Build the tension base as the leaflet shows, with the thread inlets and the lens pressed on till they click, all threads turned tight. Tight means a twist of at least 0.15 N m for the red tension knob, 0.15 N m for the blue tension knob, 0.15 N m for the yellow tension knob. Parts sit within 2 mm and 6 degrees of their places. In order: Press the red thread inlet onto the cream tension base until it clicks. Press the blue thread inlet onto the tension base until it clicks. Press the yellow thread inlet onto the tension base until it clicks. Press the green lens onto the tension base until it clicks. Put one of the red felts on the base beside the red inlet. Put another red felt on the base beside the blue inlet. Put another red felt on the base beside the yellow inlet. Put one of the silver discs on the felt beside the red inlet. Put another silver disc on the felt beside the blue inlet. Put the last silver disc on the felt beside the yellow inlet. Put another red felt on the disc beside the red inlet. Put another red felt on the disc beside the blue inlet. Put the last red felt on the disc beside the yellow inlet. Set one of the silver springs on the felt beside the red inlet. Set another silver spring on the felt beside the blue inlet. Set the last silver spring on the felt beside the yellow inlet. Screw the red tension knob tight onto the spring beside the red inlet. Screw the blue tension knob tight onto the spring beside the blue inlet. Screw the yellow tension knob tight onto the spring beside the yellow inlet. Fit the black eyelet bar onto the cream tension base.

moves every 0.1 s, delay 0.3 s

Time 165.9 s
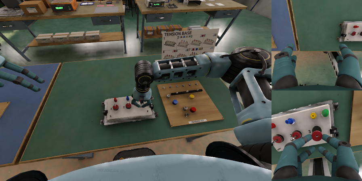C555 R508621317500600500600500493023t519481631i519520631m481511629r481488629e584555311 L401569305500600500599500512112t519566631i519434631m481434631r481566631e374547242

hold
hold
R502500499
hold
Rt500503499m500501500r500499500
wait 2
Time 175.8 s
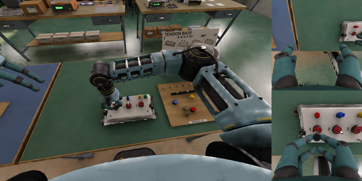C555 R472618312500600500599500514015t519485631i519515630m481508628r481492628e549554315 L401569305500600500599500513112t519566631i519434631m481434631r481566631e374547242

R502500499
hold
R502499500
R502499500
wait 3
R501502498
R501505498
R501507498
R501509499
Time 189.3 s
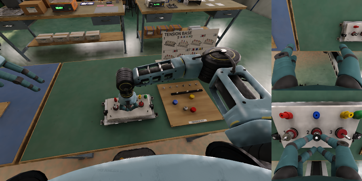C555 R491627314500600500599500514016t519484631i519517631m481508628r481493628e567557315 L401569305500600500599500513112t519566631i519434631m481434631r481566631e374547242

R501498499m500508502r500492502
R501490499t500499500i500501500m500508502r500492502
R502478499
R504461500500501500500m500504501r500496501
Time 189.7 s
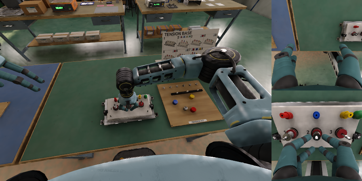C555 R491627314500600500599500514025t519479631i519521631m481513629r481487629e567557315 L401569305500600500599500513112t519566631i519434631m481434631r481566631e374547242

R511450500500503500500
R533460500500510500500
R557481500500517500500
R573502500499522500500
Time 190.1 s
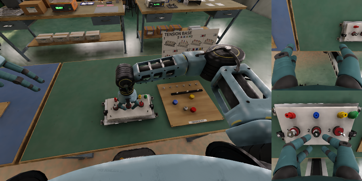C555 R492620314500600500599500513027t519478631i519522631m481520631r481480631e568554315 L401569305500600500599500513112t519566631i519434631m481434631r481566631e374547242

R579513500499524500500
R580520499499524499500e571507460
R579523499500524499500
R578523499500525499500
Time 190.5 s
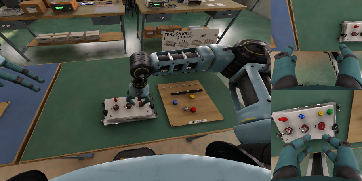C555 R507611315499600501600501497027t519478631i519522631m481522631r481478631e585550311 L401569305500600500599500513112t519566631i519434631m481434631r481566631e374547242

R578524499499525499500
R579524500499524499500
R578525499500523499500
R574526499500522498500
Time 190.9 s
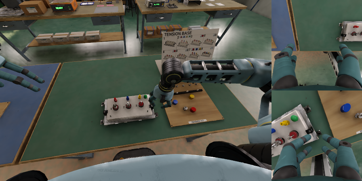C555 R534618315499600501595501468027t519478631i519522631m481522631r481478631e609553295 L401569305500600500599500513112t519566631i519434631m481434631r481566631e374547242

R566527499500520498500
R549525499500515498500
R532521499500510499500
R516514499
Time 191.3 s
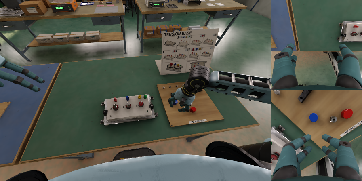C555 R561627315499600500582501442027t519478631i519522631m481522631r481478631e623556272 L401569305500600500599500513112t519566631i519434631m481434631r481566631e374547242

hold
hold
hold
hold
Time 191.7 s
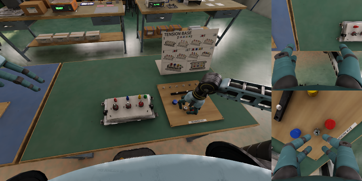C555 R574634315500600500573500431027t519478631i519522631m481522631r481478631e625557263 L401569305500600500599500513112t519566631i519434631m481434631r481566631e374547242

hold
hold
hold
R499499499
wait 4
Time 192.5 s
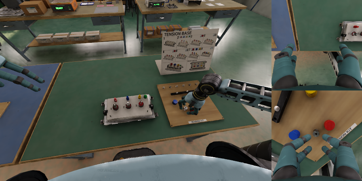C555 R575635315500600500572500431027t519478631i519522631m481522631r481478631e626557262 L401569305500600500599500513112t519566631i519434631m481434631r481566631e374547242

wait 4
R500507500
R499513500
R499517500
R500517499
hold
R500505499
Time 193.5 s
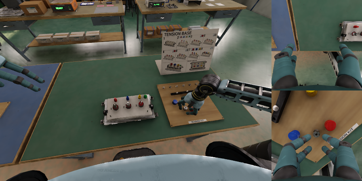C555 R574637316500600500572500431027t519478631i519522631m481522631r481478631e625557264 L401569305500600500599500513112t519566631i519434631m481434631r481566631e374547242

hold
hold
hold
Rt500504500i500495500m500496500r500504500
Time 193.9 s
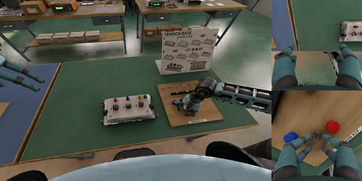C555 R574641315500600500572500431027t519478631i519522631m481522631r481478631e625558265 L401569305500600500599500513112t519566631i519434631m481434631r481566631e374547242

hold
Rt500504500m500496500r500504500
Rt500504500i500496500m500496500r500504500
Rt500501500i500498500m500498500r500502500
Rt500504499i500493498m500493498r500507498
Rt500506498i500490497m500491497r500509497
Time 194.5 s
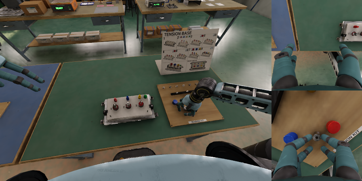C555 R574641316500600500572500431019t519482631i519518631m481518631r481482631e625558265 L401569305500600500599500513112t519566631i519434631m481434631r481566631e374547242

hold
R499495499t500506498i500491497m500494498r500506498
R497485499500499500500i500491497
R486475500500495500500t500506498
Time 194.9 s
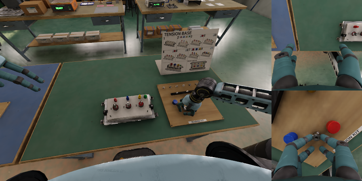C555 R574641316500600500572500431015t519484631i519515631m481513630r481487630e625558265 L401569305500600500599500513112t519566631i519434631m481434631r481566631e374547242

R469466500500488500500
R450463501500480500500
R437465500500475500500e480494551
R429469501500471500500e469491562
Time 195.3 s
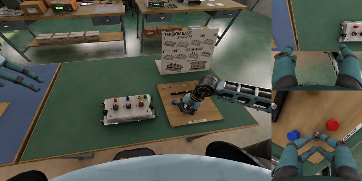C555 R573637316500600500574500432014t519484630i519515631m481508628r481493628e625557265 L401569305500600500599500513112t519566631i519434631m481434631r481566631e374547242

R425471500500470500500e460489565
R424473500500469500500e451489564
R423474500500469501500e443488559
R425478500500470501500e438490552
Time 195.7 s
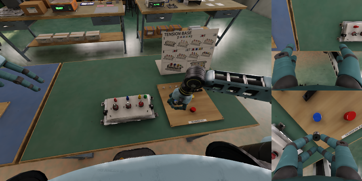C555 R553625316501600500589500455014t519484630i519515631m481507628r481493628e619556280 L401569305500600500599500513112t519566631i519434631m481434631r481566631e374547242

R428486500499472501500e438492543
R441496499499477501500
R462509499500485502500
R481513499500492502500
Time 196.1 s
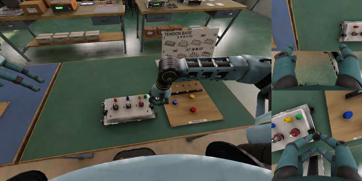C555 R526615317501600500600499491014t519484630i519515631m481507628r481493628e600551302 L401569305500600500599500513112t519566631i519434631m481434631r481566631e374547242

hold
R499504500
hold
hold
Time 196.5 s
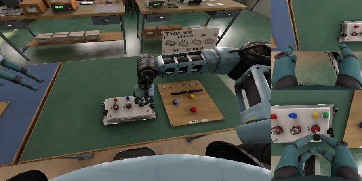C555 R510616317501600500599499513014t519484630i519515631m481507628r481493628e586551310 L401568305500600500599500513112t519566631i519434631m481434631r481566631e374547242

hold
hold
hold
hold
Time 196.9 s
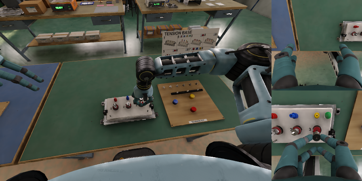C555 R509617317500600500599500514014t519484630i519515631m481507628r481493628e585551311 L401568305500600500599500513112t519566631i519434631m481434631r481566631e374547242

hold
R502500499
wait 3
R502502499
R502505499
R502507499
R501509499
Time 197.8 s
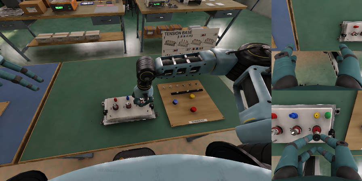C555 R510617317500600500599500514014t519484630i519515631m481507628r481493628e585551311 L401568305500600500599500513112t519566631i519434631m481434631r481566631e374547242

R501512499
R501516499
R501517499
R501517498
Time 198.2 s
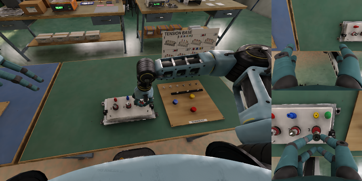C555 R510619317500600500599500514014t519484630i519515631m481507628r481493628e585553311 L401568305500600500599500513112t519566631i519434631m481434631r481566631e374547242

R501511499
hold
hold
hold
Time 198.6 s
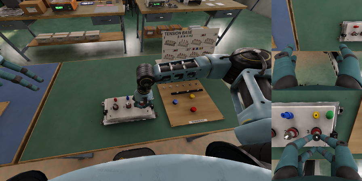C555 R510625317500600500599500514014t519484630i519515631m481507628r481493628e585555311 L401568305500600500599500513112t519566631i519434631m481434631r481566631e374547242

R501498499t500504499i500493498
R501496499t500501500i500498499
Rt500499500i500501500m500501500r500499500
Rt500497500i500503500m500503500r500497500
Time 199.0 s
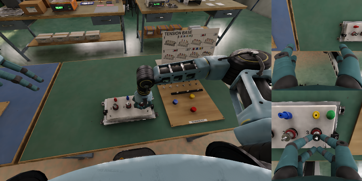C555 R510627317500600500599500514014t519484630i519515631m481507628r481493628e585556311 L401568305500600500599500513112t519566631i519434631m481434631r481566631e374547242

Rt500495500i500505500m500506501r500494501
Rt500494500i500506500m500510502r500490502
Rt500497500i500504500m500510502r500490502
Rm500509502r500492502
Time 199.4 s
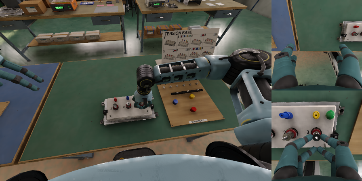C555 R510626317500600500599500514018t519483631i519517631m481508628r481492628e585556311 L401568305500600500599500513112t519566631i519434631m481434631r481566631e374547242

Rr500494501
Rr500496501
hold
hold
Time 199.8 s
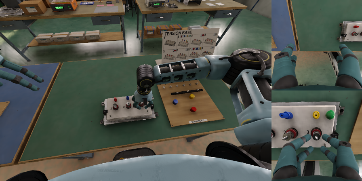C555 R510626317500600500599500514027t519478631i519521631m481518630r481482630e585556311 L401568305500600500599500513112t519566631i519434631m481434631r481566631e374547242

R501490499t500496500i500504500m500505500r500495500
R502480499
R507466499i500504500r500496500
R516459499
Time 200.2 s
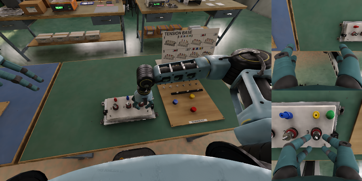C555 R510626317500600500599500514027t519478631i519522631m481521631r481478631e585556311 L401568305500600500599500513112t519566631i519434631m481434631r481566631e374547242

R537469498
R557487496
R570504495e561500457
R575513494
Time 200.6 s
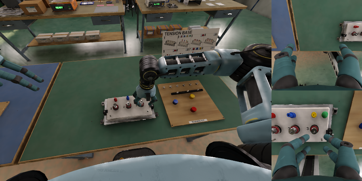C555 R513614317500600500599500514035t519474631i519526631m481526631r481474631e588551309 L401568305500600500599500513112t519566631i519434631m481434631r481566631e374547242

R575517494
R574519494500500499500
R574520494
R574520494
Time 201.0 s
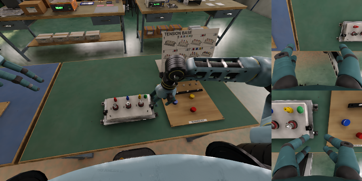C555 R536615315499600500599501514036t519474631i519526631m481526631r481474631e607551296 L401568305500600500599500513112t519566631i519434631m481434631r481566631e374547242

R575521494
R574522494
R569523494
R560523495
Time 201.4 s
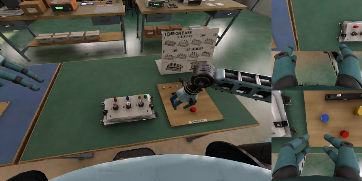C555 R562622314499600500599501514036t519474631i519526631m481526631r481474631e623555272 L401568305500600500599500513112t519566631i519434631m481434631r481566631e374547242

R544522496
R528519497
R514512498
hold
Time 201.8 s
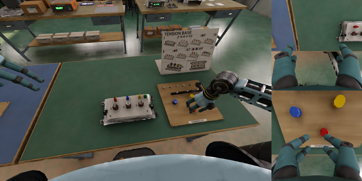C555 R585630312499600500599501514036t519474631i519526631m481526631r481474631e627556252 L401568305500600500599500513112t519566631i519434631m481434631r481566631e374547242

hold
hold
hold
hold
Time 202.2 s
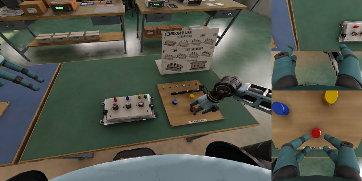C555 R590634312500600500599500514036t519474631i519526631m481526631r481474631e627556249 L401568305500600500599500513112t519566631i519434631m481434631r481566631e374547242

hold
R499500499
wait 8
R499506500
R499513500
R499517499
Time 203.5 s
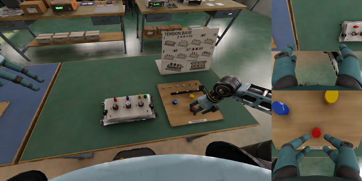C555 R590634312500600500599500514036t519474631i519526631m481526631r481474631e627556249 L401568305500600500599500513112t519566631i519434631m481434631r481566631e374547242

R500516499
R500510499
R500505499
hold
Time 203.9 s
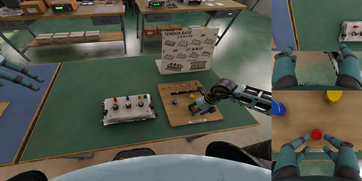C555 R589639312500600500599500514036t519474631i519526631m481526631r481474631e627556251 L401568305500600500599500513112t519566631i519434631m481434631r481566631e374547242

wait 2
Rt500504500i500495500m500496500r500504500
hold
Rt500504500i500495500m500496500r500504500
Rt500504500i500495500m500496500r500504500
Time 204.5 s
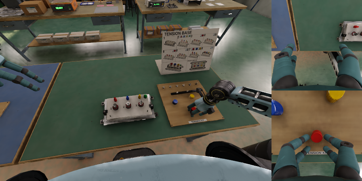C555 R589641312500600500599500514036t519474631i519526631m481526631r481474631e627556252 L401568305500600500599500513112t519566631i519434631m481434631r481566631e374547242

Rt500504500m500496500r500504500
Rt500501500i500499500m500499500r500501500
Rt500503499i500494498m500496499r500504499
Rt500506498i500488496m500492497r500509497
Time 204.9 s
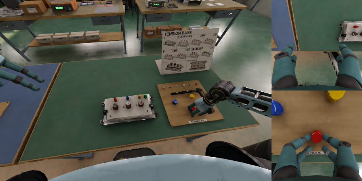C555 R589641312500600500599500514026t519479631i519521631m481522631r481478631e627556252 L401568305500600500599500513112t519566631i519434631m481434631r481566631e374547242

R500494499m500491497
R499485499t500508498i500487496m500492498r500508498
R488475500500492500500
R470468501500480500500
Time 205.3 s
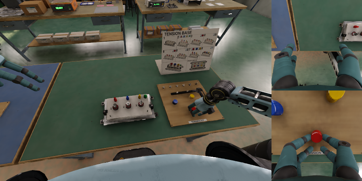C555 R589641312500600500599500514024t519480631i519520631m481516629r481485629e627556252 L401568305500600500599500513112t519566631i519434631m481434631r481566631e374547242

R450468503500466500500
R436472505500457500500
R428477505500452500500e487499560
R426481505500450500500e479496568
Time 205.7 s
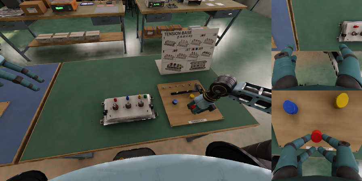C555 R583632313500600500596500528023t519480631i519519631m481510628r481490628e627556252 L401568305500600500599500513112t519566631i519434631m481434631r481566631e374547243

R425484504500450501500e470493571
R426486503499450501500e462493571
R425487504500450501500e453492567
R425487505500449501500e444492563
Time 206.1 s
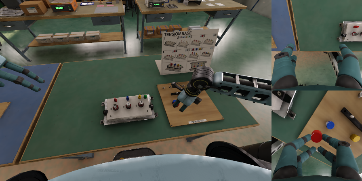C555 R558625315501600500565499576023t519480631i519519631m481509628r481491628e623557271 L401569305500600500599500512112t519566631i519434631m481434631r481566631e374548242

R425487505500449501500e439492556
R425487504500449501500e435493548
R425487504500450501500e432494540
R425488504500450501500e431495532
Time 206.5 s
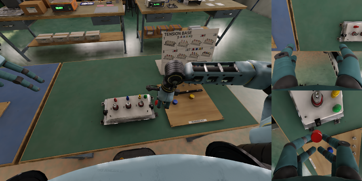C555 R532620317501600500509500600023t519480631i519519631m481509628r481491628e608553295 L401569305500600500599500513112t519566631i519434631m481434631r481566631e374547242

R425488505500450501500
R425490505500449502500
R427494505500451502500
R432499504500454502500
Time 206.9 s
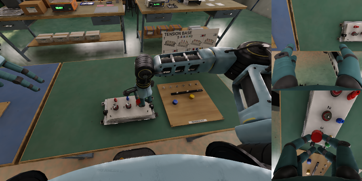C555 R506615318502600500450501586023t519480631i519519631m481509628r481491628e584550311 L401569305500600500599500513112t519566631i519434631m481434631r481566631e374547242

R445506504500462501500
R463513503500474501500
R480514502501486501500
R493510501501494502500
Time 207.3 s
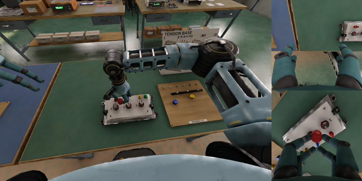C555 R481613320501600500410501544023t519480631i519519631m481509628r481491628e559551316 L401568305500600500599500513112t519566631i519434631m481434631r481566631e374547242

R499504500
hold
hold
hold
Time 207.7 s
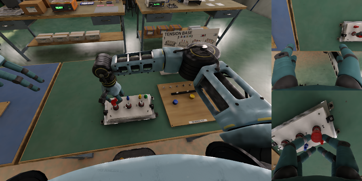C555 R473617321501600500404501527023t519480631i519519631m481509628r481491628e549553315 L401568305500600500599500512112t519566631i519434631m481434631r481566631e374547242

hold
hold
hold
hold
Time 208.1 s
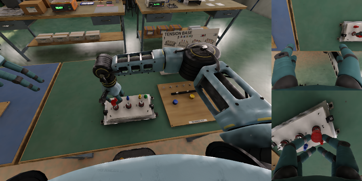C555 R473618321500600500404500527023t519480631i519519631m481509628r481491628e549554315 L401568305500600500599500513112t519566631i519434631m481434631r481566631e374547242

hold
R501500500
R502501500
R502503500
R502504500
R502505500
R502506499
R501508499
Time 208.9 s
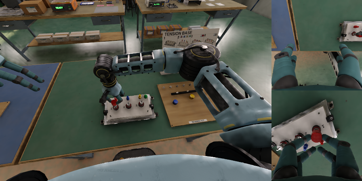C555 R473618321500600500404500527023t519480631i519519631m481509628r481491628e550554315 L401568305500600500599500513112t519566631i519434631m481434631r481566631e374547242

R501509499
hold
Rt500507498i500490497m500502500r500498500
Ri500489497m500501500r500499500
